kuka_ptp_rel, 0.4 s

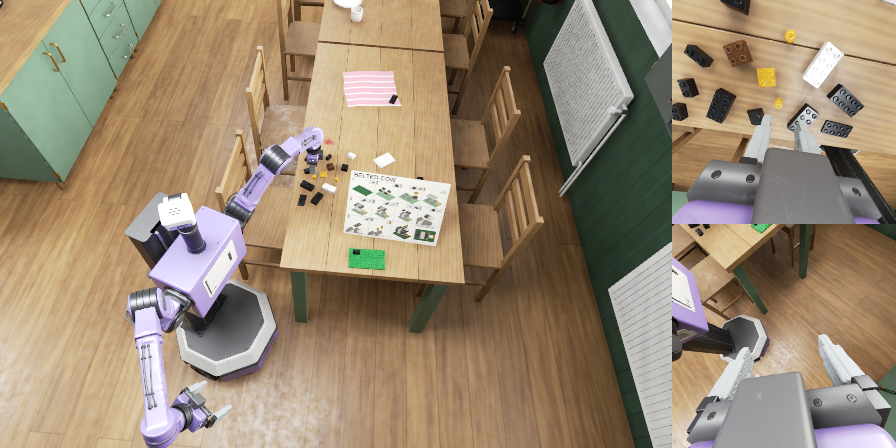R joints 170 6 -48 84 87 -134 -69, 402 -420 1082, 17 62 -77, 96 -27 0, 94. L joints 155 20 -78 98 43 -70 -53, 194 673 843, 0 -1 -100, 32 -95 1, 35. Torso joints 552. Base. Camera 786 -542 2431, -19 51 -84, 91 41 4

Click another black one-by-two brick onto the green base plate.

L: PTP_REL {A1 -0.30, A2 16.96, A3 -6.25, A4 -21.07, A5 3.78, A6 -7.91, A7 -2.43}
